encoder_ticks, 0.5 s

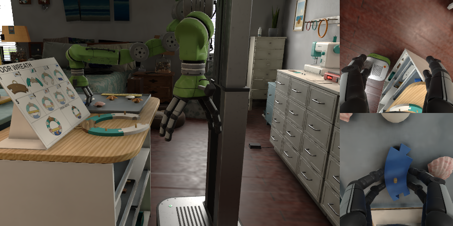R joints -8 25 35 35 40 -117 -123, 617 -116 21, -1 0 -100, -99 17 1, 51, tips 18 -33 146, 18 34 146, -18 33 147, -18 -33 146. L joints 78 -12 78 47 120 148 -119, 171 619 120, 0 0 -100, 95 33 0, 126, tips 18 74 147, 18 -74 147, -18 -74 147, -18 74 147. Torso joints 761. Base. Camera 297 1309 359, -10 -96 -26, -100 10 1
1952,2336,2443,2444,2498,716,651,51,18,-33,146,18,34,146,-18,33,147,-18,-33,146,2936,1915,2931,2582,3412,3732,692,126,18,74,147,18,-74,147,-18,-74,147,-18,74,147,761,0,0,2048

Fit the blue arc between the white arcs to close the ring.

1949,2316,2491,2446,2524,670,697,30,18,-20,144,18,17,143,-18,16,142,-18,-16,143,2937,1915,2931,2582,3413,3732,691,126,18,74,147,18,-74,147,-18,-74,147,-18,74,147,761,0,0,2048
